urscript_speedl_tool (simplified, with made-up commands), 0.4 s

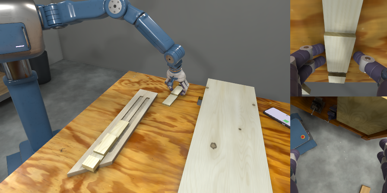R -700 322 295, 40 92 -1, 10 -6 -99, 126, tips 0 -75 146, 12 74 147, -12 74 147. L 188 511 883, 21 93 29, -86 3 51, 46, tips 0 33 146, 12 -31 147, -12 -29 147. Camera 532, 2 53 85, 100 -4 0

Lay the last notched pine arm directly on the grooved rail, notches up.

right: speedl(in_tool([0.000, 0.000, 0.000, 0.00, 0.00, 0.00]), a=5)
right: rq_move(0)
right: set_thumb([0.000, 0.000, 0.000])
right: set_index([0.000, 0.000, 0.000])
right: set_middle([0.000, 0.000, 0.000])
left: speedl(in_tool([0.000, 0.000, 0.001, 0.00, 0.00, 0.00]), a=5)
left: rq_move(211)
left: set_thumb([0.000, -0.018, -0.004])
left: set_index([0.000, 0.009, -0.001])
left: set_middle([0.000, 0.015, -0.003])
